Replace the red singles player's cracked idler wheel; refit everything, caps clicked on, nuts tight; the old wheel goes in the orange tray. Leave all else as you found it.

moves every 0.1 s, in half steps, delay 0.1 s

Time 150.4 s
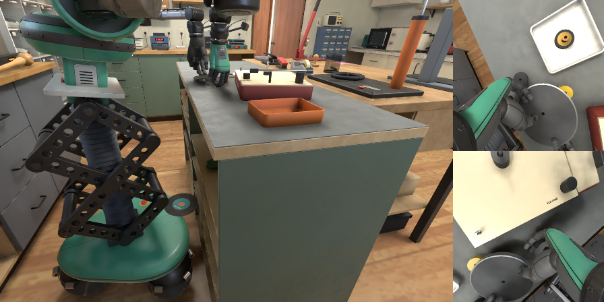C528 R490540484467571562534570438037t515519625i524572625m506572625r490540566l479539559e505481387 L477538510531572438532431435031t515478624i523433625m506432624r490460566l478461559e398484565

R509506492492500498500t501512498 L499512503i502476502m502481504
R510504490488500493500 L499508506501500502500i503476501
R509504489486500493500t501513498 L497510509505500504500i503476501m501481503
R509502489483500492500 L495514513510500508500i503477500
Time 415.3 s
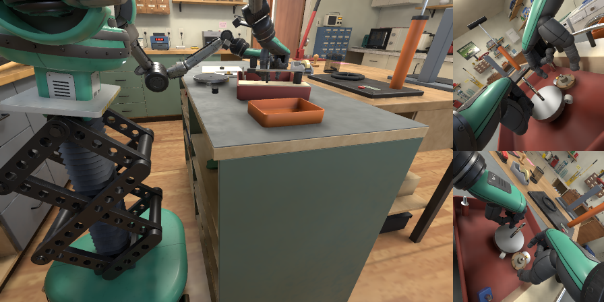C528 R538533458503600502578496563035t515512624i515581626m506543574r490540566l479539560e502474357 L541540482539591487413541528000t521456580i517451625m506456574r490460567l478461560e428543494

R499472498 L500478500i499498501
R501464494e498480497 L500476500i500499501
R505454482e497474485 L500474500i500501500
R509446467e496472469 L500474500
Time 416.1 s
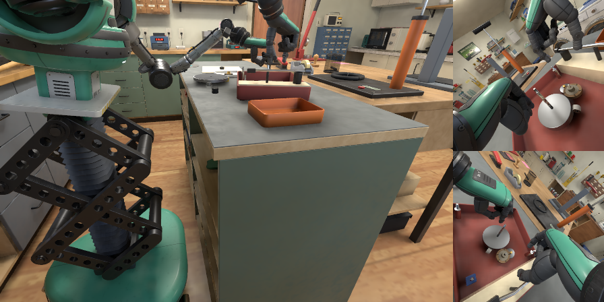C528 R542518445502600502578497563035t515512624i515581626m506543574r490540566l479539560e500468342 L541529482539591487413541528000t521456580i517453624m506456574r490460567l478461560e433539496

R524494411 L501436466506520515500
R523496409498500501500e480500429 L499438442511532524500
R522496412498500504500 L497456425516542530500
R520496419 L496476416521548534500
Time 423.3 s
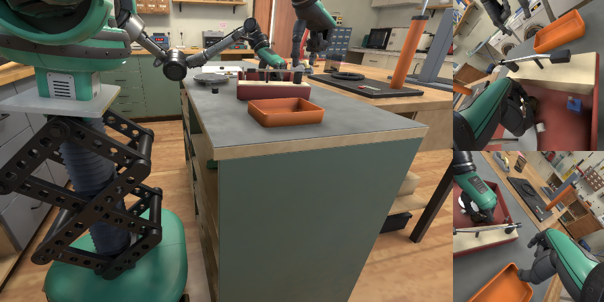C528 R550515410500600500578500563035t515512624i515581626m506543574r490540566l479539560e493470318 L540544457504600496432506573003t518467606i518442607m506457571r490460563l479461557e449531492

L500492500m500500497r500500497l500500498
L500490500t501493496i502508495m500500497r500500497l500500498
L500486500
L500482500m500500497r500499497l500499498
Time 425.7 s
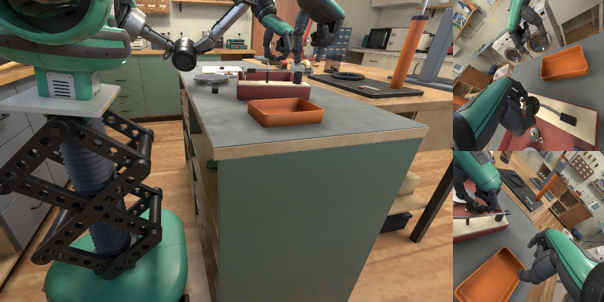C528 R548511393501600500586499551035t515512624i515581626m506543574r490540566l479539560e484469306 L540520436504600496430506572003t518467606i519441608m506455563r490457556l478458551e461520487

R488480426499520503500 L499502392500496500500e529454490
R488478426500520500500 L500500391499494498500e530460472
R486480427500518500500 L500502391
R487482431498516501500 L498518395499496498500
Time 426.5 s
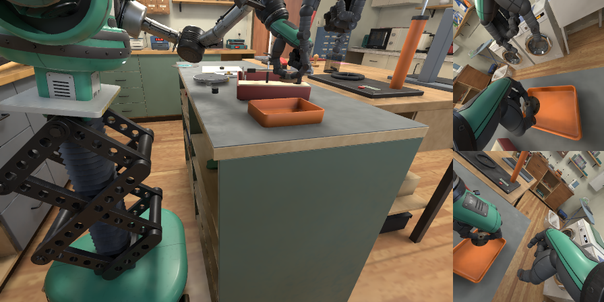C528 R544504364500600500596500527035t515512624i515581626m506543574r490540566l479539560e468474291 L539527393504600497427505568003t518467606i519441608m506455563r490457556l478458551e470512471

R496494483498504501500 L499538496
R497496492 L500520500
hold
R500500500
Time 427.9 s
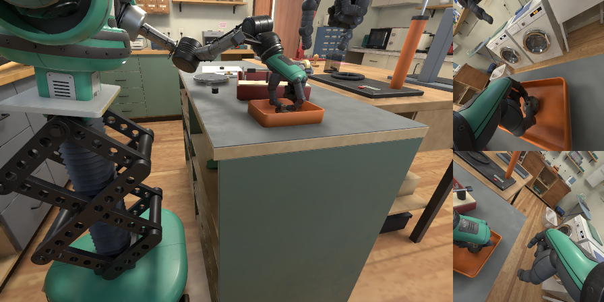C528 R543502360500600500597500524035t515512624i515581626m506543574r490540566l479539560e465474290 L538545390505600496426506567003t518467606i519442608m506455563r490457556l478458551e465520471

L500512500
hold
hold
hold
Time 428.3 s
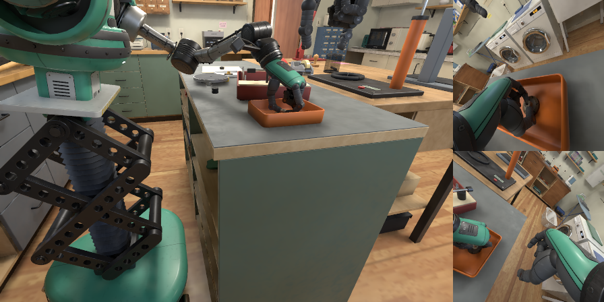C528 R543502360500600500597500524035t515512624i515581626m506543574r490540566l479539560e465474290 L538547390505600496426506567003t518467606i519441608m506455563r490457556l478458551e465521471

L500502500t501495498i501506497
L500498500t500498499i500502499
Lt500501500i500499500
Lt500502500
Lt500503500i500498500
L500498500t500503501i500498500
L500494500t499506502i499493500m500500502r500501501l500501501
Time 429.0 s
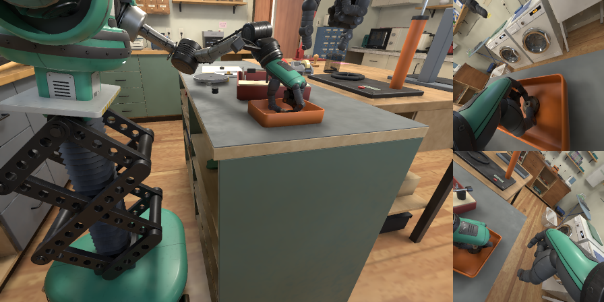C528 R543502360500600500597500524035t515512624i515581626m506543574r490540566l479539560e465474290 L538547390505600496426506567006t518469606i519440608m506455563r490457556l478458551e465521471

L500490500t499506501m500501506r500501502l500500503
L500482500m500502507r500502506l500501504
L500476500t500500499i499498500m500501507r500501504l501502506
L500474500m500500505r500501507
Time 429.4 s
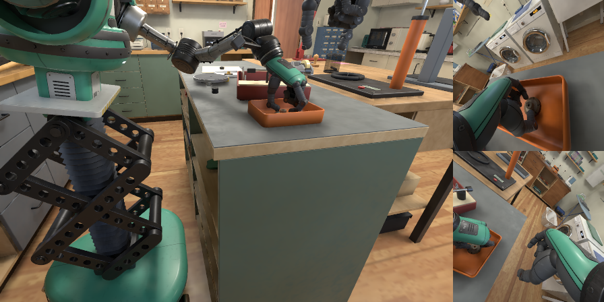C528 R543502360500600500597500524035t515512624i515581626m506543574r490540566l479539560e465474290 L538545390505600496426506567015t517475607i518433608m506457569r490459560l478459554e466520471

L497474499r500501505l500500502
L498472501m500499502r500501503l500500502
L500466500r500500501
L499452506502500499500r500500501e513474505
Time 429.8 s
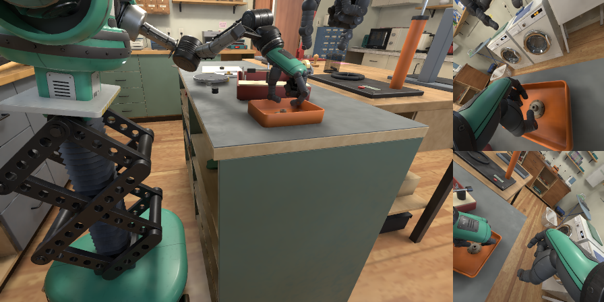C528 R543502360500600500597500524035t515512624i515581626m506543574r490540566l479539560e465474290 L538540390505600496426506567014t517474606i517432608m506457573r490460565l478460558e466518471

L499436516503500498500
L495428539508500494500
L493432565513500491500
L489452587520500486500
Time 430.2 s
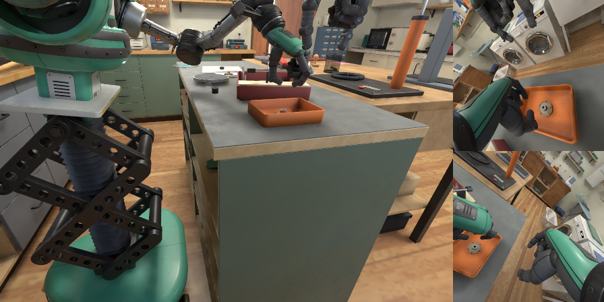C528 R543502360500600500597500524035t515512624i515581626m506543574r490540566l479539560e465474290 L538528394507600499426506567015t517474606i517432608m506456574r490460566l478460559e469513473

L489476602523500484500
L488492607523500484500
L488500607522502483500
L488502607524502481500
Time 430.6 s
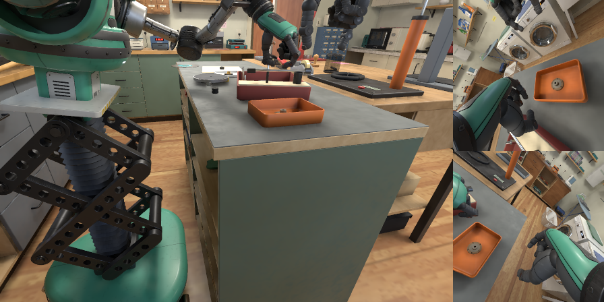C528 R543502360500600500597500524035t515512624i515581626m506543574r490540566l479539560e465474290 L536521415518597513427504568015t517474606i517432608m506456574r490460566l478460559e466511487

L488502607525500483500
L488500607525500483500
L487502608525502483500
L487504608524502481500e438490572
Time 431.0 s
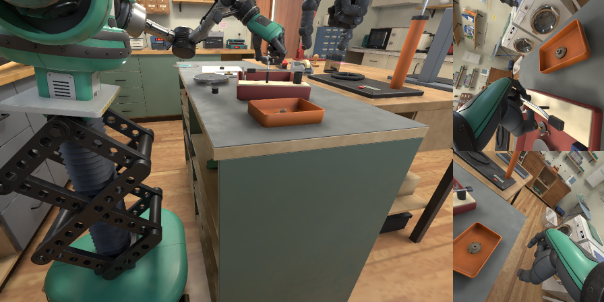C528 R543502360500600500597500524035t515512624i515581626m506543574r490540566l479539560e465474290 L534521438531590529428503569015t517474606i517432608m506456574r490460566l478460559e456511503

L489510604522500483500e433488568
L490530592520500486500e432498553
L492552573515502490500e436508541
L496558544510502493500
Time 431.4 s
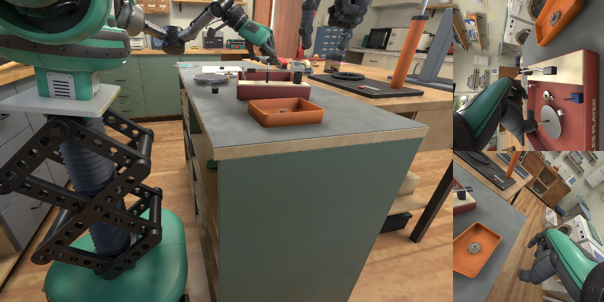C528 R543502360500600500597500524035t515512624i515581626m506543574r490540566l479539560e465474290 L532524460542580542428501570014t517474606i517432608m506456574r490460566l478460559e443510516

L499554520505500497500
L499544506
L500536500
L499528498
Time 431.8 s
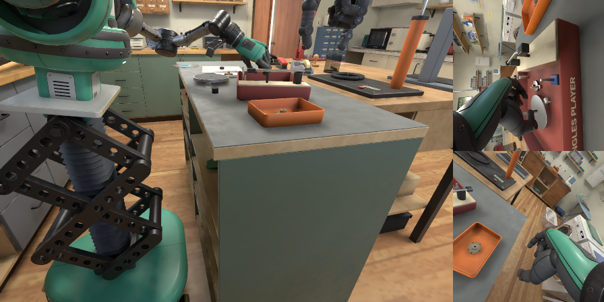C528 R543502360500600500597500524035t515512624i515581626m506543574r490540566l479539560e465474290 L532535466545577546429500570015t517474606i517432608m506456574r490460566l478460559e436513519

L499522498
L500514500
L500504500
hold
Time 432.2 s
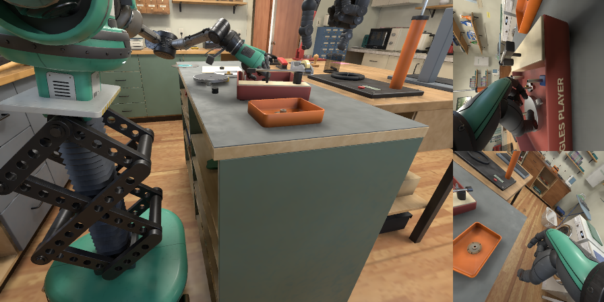C528 R543502360500600500597500524035t515512624i515581626m506543574r490540566l479539560e465474290 L532540466545577546429500570015t517474606i517432608m506456574r490460566l478460559e434514519

hold
hold
L502510499t500498499i500502499
L502520496t501493498i501507497m500500498r500500498l501500499
L502526496t500497499i500503499m500501500r500500499l501501500
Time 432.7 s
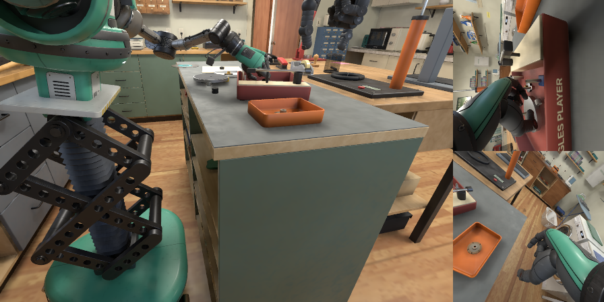C528 R543502360500600500597500524035t515512624i515581626m506543574r490540566l479539560e465474290 L532541465545577546429500570010t517471605i518436606m506456574r490460566l478460559e434515519

L502526499t500501501i500498502m500500501r500500501
L500520500i499496502r500500501
L501516502i499496502
L503512501i499496501
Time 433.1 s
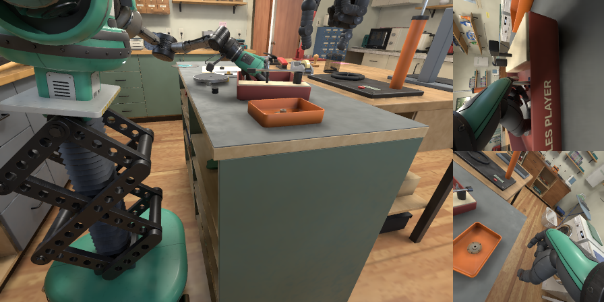C528 R543502360500600500597500524035t515512624i515581626m506543574r490540566l479539560e465474290 L532545465545577545429500570011t517472606i518436607m506456574r490460566l479461559e434517518

L503510501
L503508501
Li499496502
Li499496502
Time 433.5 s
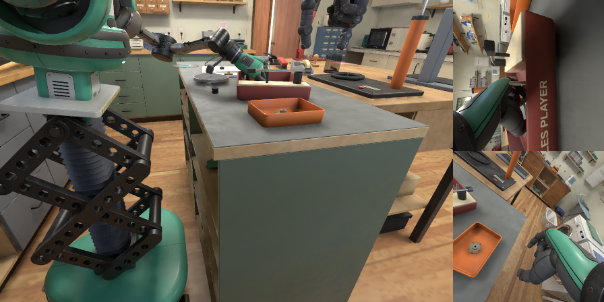C528 R543502360500600500597500524035t515512624i515581626m506543574r490540566l479539560e465474290 L532546465546577545429501571012t517472606i517435608m506456574r490460566l479461559e433517518

Li499495502
Lt500497500i500500501
L503504501t500495500i500504501
L503502501i500504500
Lt500497500i501505500
Lt500498500i501505500
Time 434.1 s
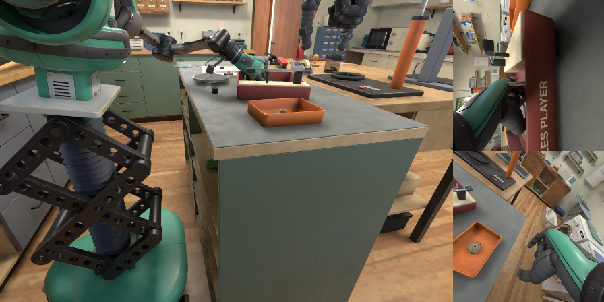C528 R543502360500600500597500524035t515512624i515581626m506543574r490540566l479539560e465475290 L532547465545577545429500570005t517468607i518439608m506456574r490460566l479461559e433517518

Lt500498500i501505500
Lt500498500i500505500
L497496499t500501499i500501499
L497490499t500499498i500502498m500500499r500500499
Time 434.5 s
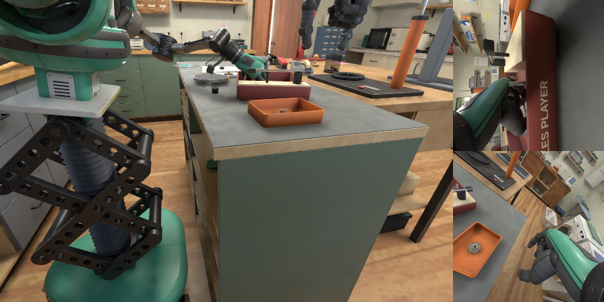C528 R543502360500600500597500524035t515512624i515581626m506543574r490540566l479539560e465474290 L532546465545577546429500570002t517466607i518443608m506457574r490460566l479461559e434517518

L499482498t501496497i501504497m500500497r500500497l500500498
L499474498t501497499i501502499l501500497
L499470498m500500497r500500497
L499472498m500500497r500500497l500500498
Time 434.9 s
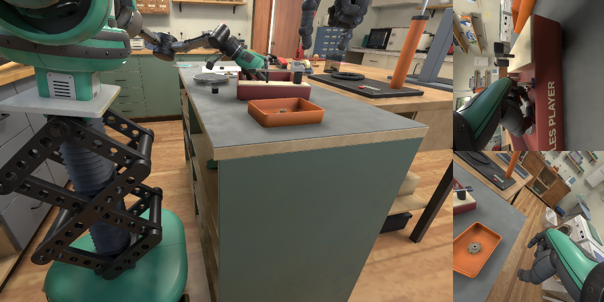C528 R543502360500600500597500524035t515512624i515581626m506543574r490540566l479539560e465474290 L532543465545577546429500570001t518466606i519443607m507456571r490460563l479461557e434516518

L500474500i500503499m500500497l500499498
L499480498m500500497r500499498
L498488501
L500494500
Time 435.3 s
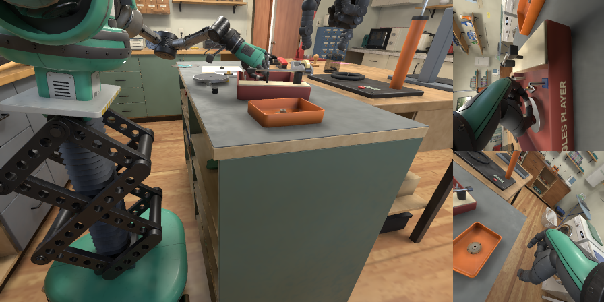C528 R543502360500600500597500524035t515512624i515581626m506543574r490540566l479539560e465474290 L532538465545577546429500570001t518466606i519443608m507456568r490460561l479460555e435515519

L500498500r499499499l500499499
hold
hold
L500488500
L500478500
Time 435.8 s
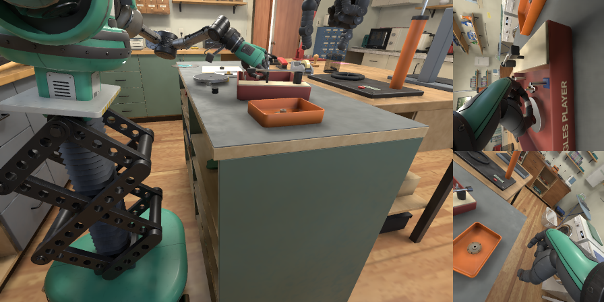C528 R543502360500600500597500524035t515512624i515581626m506543574r490540566l479539560e465474290 L532538465545577546429500570001t518466606i519443608m507456567r490459560l479459554e435515519

L500472500
L499472498
L498460497500502500500
L492446491500508500500
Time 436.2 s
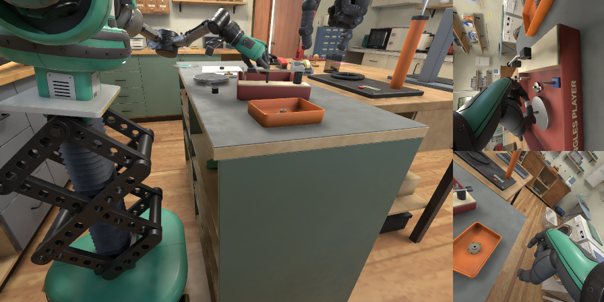C528 R543502360500600500597500524035t515512624i515581626m506543574r490540566l479539560e465474290 L532530464545577545429500571001t518466606i519443608m507456567r490459560l478459554e437512519

L477438470500520500500
L462440448500536500500e499472513
L446460428500550500500
L438482419498560501500t499498499
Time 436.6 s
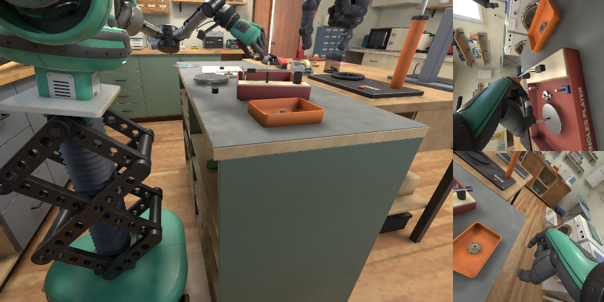C528 R543502360500600500597500524035t515512624i515581626m506543574r490540566l479539560e465474290 L526520457553576537443500582001t518466606i519443608m507456567r490459560l478459554e438509520

L434498414498564501500i501504498m500499499r500499499l500500499
L436502413498564501500t500497498m500499498r500499498l500500498
L437510412498562501500t500496498i501505497m500500497r500499498l500499498
L439522414498562501500i501506497m500500497r500499498
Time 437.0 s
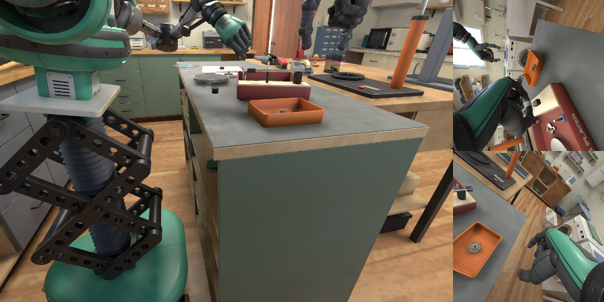C528 R543502360500600500597500524035t515512624i515581626m506543574r490540566l479539560e465474290 L513519438564576510485500599001t517466606i519443608m507455566r490458558l478459553e436507522

L444546422498556501500r500499498l500499499
L452568433498548501500m500499499
L467584455498534501500t500495498
L481586472500520500500t500497499i500504498
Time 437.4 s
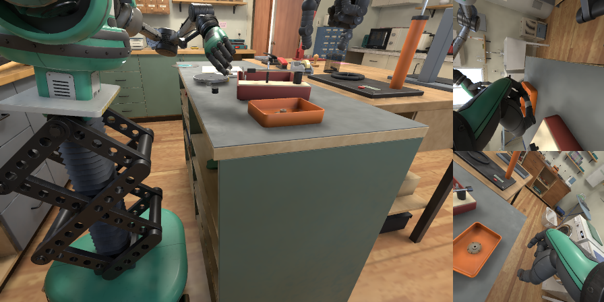C528 R543502360500600500597500524035t515512624i515581626m506543574r490540566l479539560e465474290 L502530422563576486522500598001t517466606i519443608m507455563r490457556l478458551e436512519

L491574487500510500500t500499499i500503498m500500501
L495556496m500501502r500501501l501501501
L498540501m500501503r500501502l501501502
L498528501r500501502l501501502
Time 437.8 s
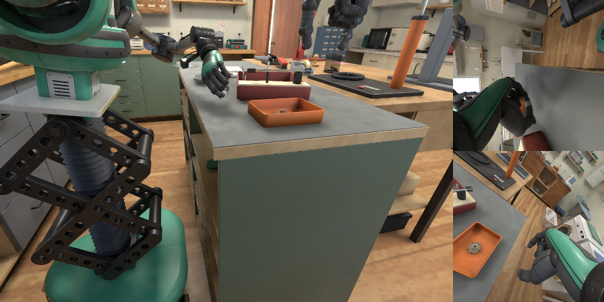C528 R543502360500600500597500524035t515512624i515581626m506543574r490540566l479539560e465474290 L500544419562577482528500596001t517466606i519443608m507456564r490458557l478459552e433518518

L500518500
L500514500
L500512500
L500510500
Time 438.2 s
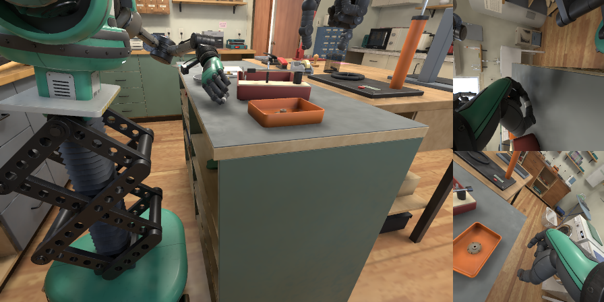C528 R543502360500600500597500524035t515512624i515581626m506543574r490540566l479539560e465474290 L500548419562577482528500596001t517466606i519443608m507456566r490458559l479459553e432519517

hold
hold
Lt500498499
Li501504498
Lt500497499i501505498m500500499r500499499l500500499
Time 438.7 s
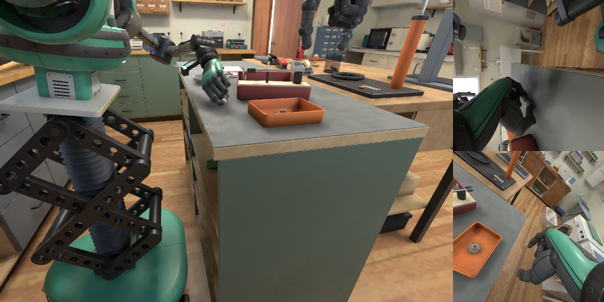C528 R543502360500600500597500524035t515512624i515581626m506543574r490540566l479539560e465474290 L500549419562576482528500596001t518466606i519443607m507456566r490458559l479459553e431519517

Lt500496498m500499498r500499498l500499498
Li501506497
Lt500495498m500499498r500499498
hold
L500504500
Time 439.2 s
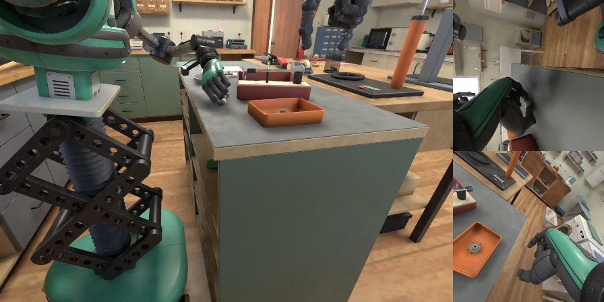C528 R543502360500600500597500524035t515512624i515581626m506543574r490540566l479539560e465474290 L500549419562576482528500596002t518466606i519443607m507455564r490457557l478458551e432519517

L500506500
hold
hold
L500502500t500498499i500503499
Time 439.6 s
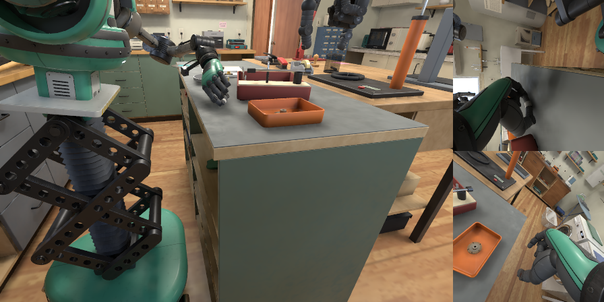C528 R543502360500600500597500524035t515512624i515581626m506543574r490540566l479539560e465474290 L500549419562576482528500596002t517466606i519443607m507455563r490457556l478458551e431519517

L498498501t501500500i500501500
Lt500501500i500499500
Lt500502500i500498500
Lt500503500i500497499
